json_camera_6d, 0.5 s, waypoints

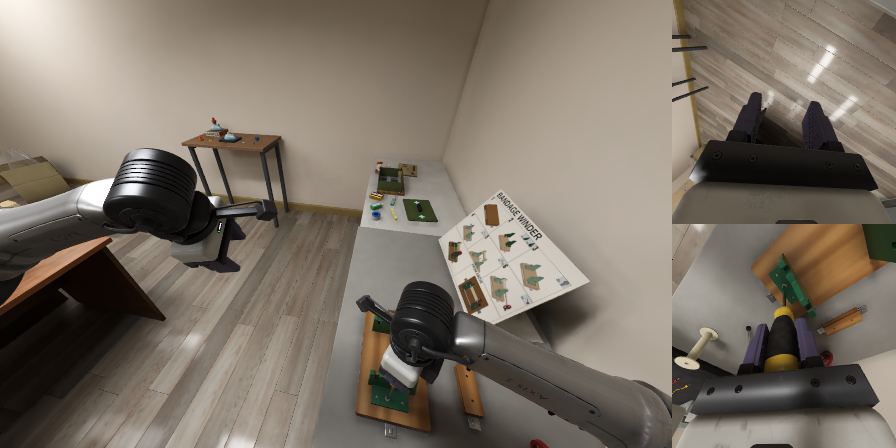R 118 267 409, 0 80 59, 63 -46 63, 30. L -192 49 406, 8 49 87, 4 87 -49, 52. Base. Head 29 37. Camera 652, 0 -80 -60
{"right": {"position": [0.118, 0.267, 0.409], "rotation": [-0.779, -0.374, 0.504, 0.628, -0.461, 0.627], "gripper": 0.030}, "left": {"position": [-0.192, 0.049, 0.406], "rotation": [0.996, -0.074, -0.047, 0.041, 0.870, -0.491], "gripper": 0.052}, "base": [0.000, 0.000, 0.000], "head": [0.500, 0.645]}

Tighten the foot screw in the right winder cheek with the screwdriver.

{"right": {"position": [0.116, 0.271, 0.412], "rotation": [0.270, -0.581, 0.768, 0.963, 0.165, -0.214], "gripper": 0.000}, "left": {"position": [-0.192, 0.049, 0.406], "rotation": [0.996, -0.074, -0.046, 0.041, 0.870, -0.492], "gripper": 0.052}, "base": [0.000, 0.000, 0.000], "head": [0.500, 0.645]}
